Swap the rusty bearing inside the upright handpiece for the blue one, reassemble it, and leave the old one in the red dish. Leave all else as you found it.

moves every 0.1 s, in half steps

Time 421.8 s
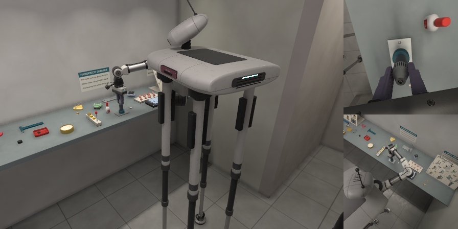C527 R407665623500600500424500565027e494598649

R500502500499498498509
R500502500500500500500
hold
R500498500500496500500
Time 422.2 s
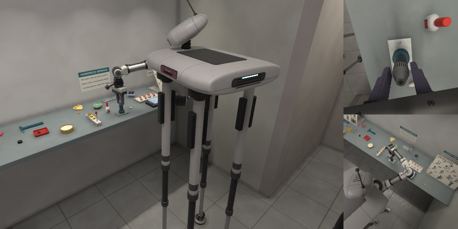C527 R407665623500600500424500565036e494598649

R500498500500462500500
R500500500500420500500e500524509
R500500500500394500500e497524508
R500500500498386501500
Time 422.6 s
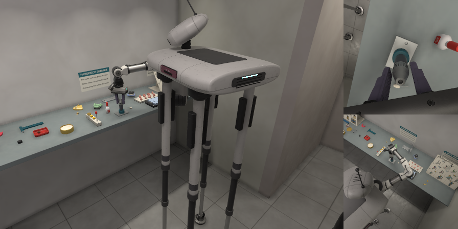C527 R407665623500600500401500512036e494602650

R500500500498386501500e497530508
R500500500500386500500
R500498500500386500500e496526506
R500500500500386500500e498524505
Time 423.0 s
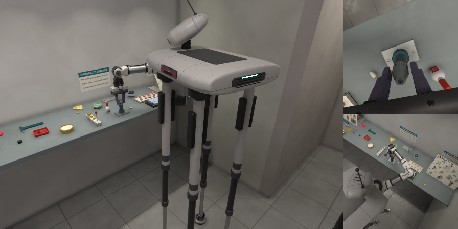C527 R407665623500600500424500435036e493609652

R498500501498386501500
R500502500500386500500e497520504
R500500500500386500500
R500500500500386500500e497520504
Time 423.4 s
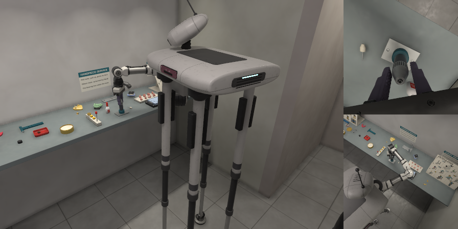C527 R407665623500600500496500400036e493613653

R500500500498386501500
R500500500498386501500e499516503
R500500500500386500500
R500500500501386502500e498512501
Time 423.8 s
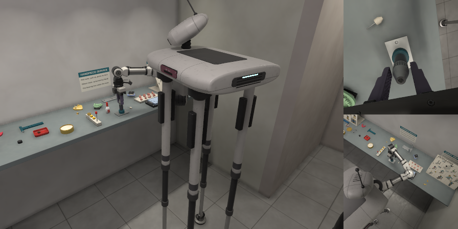C527 R407665623500600500571500430036e492617653

R500500500501386502500
R501500502500386500500
R500500500500386500500e496512500
R498500501500386500500
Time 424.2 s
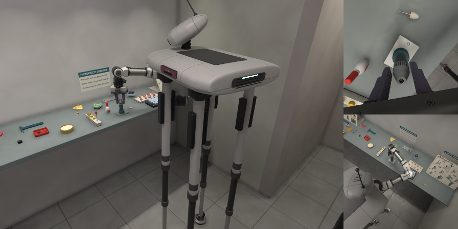C527 R407665623500600500600500505036e491621654

R500500500500386500500e498510501
R500500500498386501500
R500500500498386501500e500498500
R500500500500386500500e504476498
